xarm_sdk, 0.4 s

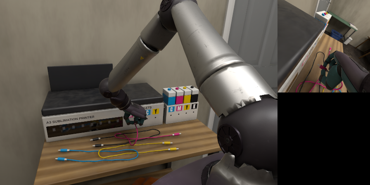R 582 -64 868, 17 -4 -98, -24 -97 0, 1, tips 18 35 106, 19 56 107, 6 45 63, -10 43 56, -22 42 51. Base. Camera -62 277 1296, 82 -45 -35, -48 -88 2
arm.set_servo_cartesian([581.7, -64.3, 868.2, 180.0, -10.3, -13.8])
arm.set_gripper_position(6)
arm.move_thumb(18.1, 34.6, 105.7)
arm.move_index(18.6, 55.9, 107.4)
arm.move_middle(6.4, 44.7, 62.5)
arm.move_ring(-9.7, 42.9, 55.7)
arm.move_little(-21.8, 41.7, 50.8)
base.move(0.0, 0.0, 0.0)

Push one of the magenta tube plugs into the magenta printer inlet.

arm.set_servo_cartesian([605.9, -62.7, 839.1, 180.0, -10.3, -10.9])
arm.set_gripper_position(0)
arm.move_thumb(19.4, 41.2, 102.2)
arm.move_index(20.6, 48.5, 103.4)
arm.move_middle(6.4, 44.6, 63.0)
arm.move_ring(-10.3, 42.6, 55.7)
arm.move_little(-21.5, 41.7, 50.8)
base.move(-0.1, -0.1, 0.0)
